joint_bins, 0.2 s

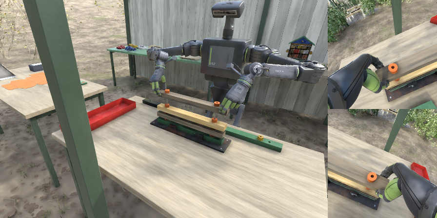R joints 75 58 -72 114 63 -63 64, 511 -179 994, -2 31 -95, 100 0 -2, 38, tips 14 20 124, 22 72 125, 5 73 125, -10 43 56, -22 42 51. L joints 78 61 -77 114 64 -60 64, 508 196 995, 0 -32 -95, -100 -1 1, 38, tips 14 -19 124, 20 -72 125, 5 -72 125, -10 -43 56, -22 -42 51. Torso joints 427. Base. Camera 1325 435 1399, -72 -53 -45, -59 81 0

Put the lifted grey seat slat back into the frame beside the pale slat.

127 128 128 128 128 129 128 61 128 128 128 128 128 128 128 128 128 128 128 128 128 128 128 128 128 128 128 128 128 128 61 128 128 128 128 128 128 128 128 128 128 128 128 128 128 128 128 128 128 128
